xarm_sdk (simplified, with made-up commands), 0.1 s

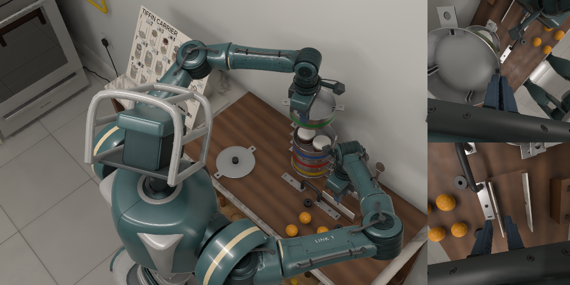R 495 -177 91, -1 -1 -100, 100 -1 -1, 22. L 506 -12 306, 0 0 -100, -94 -33 0, 4. Base. Camera -217 -587 1378, 36 51 -78, 74 -67 -10
right.set_servo_cartesian([495.1, -177.4, 91.2, -179.6, 0.5, 89.6])
right.set_gripper_position(171)
left.set_servo_cartesian([506.3, -12.1, 305.7, -179.9, -0.3, -70.6])
left.set_gripper_position(28)
base.move(0.0, 0.0, 0.0)

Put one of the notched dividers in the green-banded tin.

right.set_servo_cartesian([495.0, -177.0, 91.5, -179.6, 0.5, 89.7])
left.set_servo_cartesian([512.0, -21.1, 266.7, -179.8, -0.9, -71.1])
left.set_gripper_position(0)
